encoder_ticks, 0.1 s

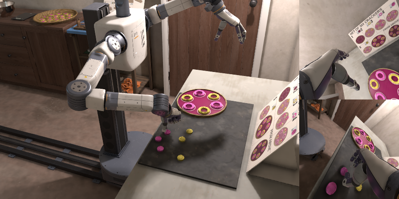R joints 32 80 -45 107 114 -65 -73, 408 -340 38, 1 0 -100, 7 100 0, 25, tips 16 19 106, 16 75 108, 6 43 74, -10 40 66, -21 39 60. L joints 113 14 -85 82 76 -90 68, 599 -15 356, 0 0 -100, -100 0 0, 96, tips 15 12 123, 21 -106 124, 4 -106 125, -13 -107 122, -28 -104 102. Torso joints 641. Base. Camera 781 -1352 894, -35 76 -54, 92 38 -6
2412,2963,1536,3270,3344,1305,1222,25,16,19,106,16,75,108,6,43,74,-10,40,66,-21,39,60,3329,2207,1083,2981,2912,1028,2817,96,15,12,123,21,-106,124,4,-106,125,-13,-107,122,-28,-104,102,641,0,0,2048

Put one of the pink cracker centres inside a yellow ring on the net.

2419,2940,1538,3231,3350,1238,1137,26,16,18,107,16,75,108,6,43,74,-10,40,66,-21,39,59,3329,2207,1083,2982,2912,1028,2817,96,15,12,123,21,-106,124,4,-106,125,-13,-107,122,-28,-104,102,641,0,0,2048
